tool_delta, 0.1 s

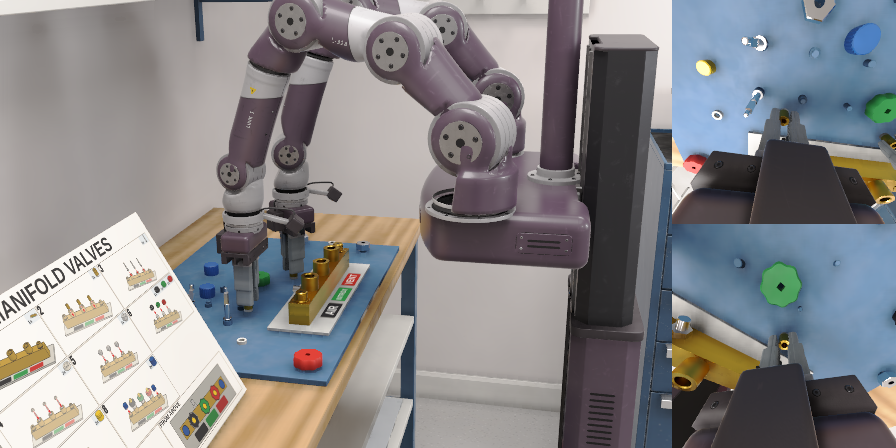R -92 552 1504, 0 100 -1, -54 1 84, 15. L -162 542 1327, 0 100 0, 27 0 96, 14. Base. Camera 590, -1 30 95, 100 2 0

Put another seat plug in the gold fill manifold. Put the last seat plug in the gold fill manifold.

R500500500500500500495 L495502468500500500496 B500500500
